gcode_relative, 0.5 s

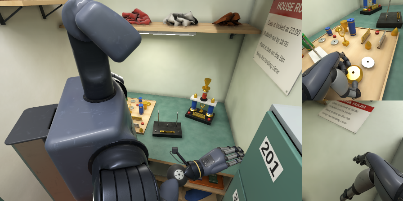R 469 -84 1070, 84 -2 -54, 54 -2 84, 96, tips 15 -12 123, 21 106 124, 4 106 125, -13 107 122, -28 104 102. L 46 615 814, 16 -40 -90, -94 -35 -1, 29, tips 16 -16 107, 16 -78 108, 6 -44 74, -10 -40 65, -21 -39 59. Base. Camera 78 -361 1602, 24 80 -55, 96 -29 -1

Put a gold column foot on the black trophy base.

T2 G91 G1 X0.2 Y-0.1 Z35.3 A0.0 B0.0 C0.0 S14.1
T2 M100 (thumb) 0.0 -3.1 0.1
T2 M100 (index) 0.1 3.4 -0.1
T2 M100 (middle) 0.0 -0.1 -3.9
T2 M100 (ring) 0.1 0.1 -3.8
T2 M100 (little) 0.5 0.0 -2.3
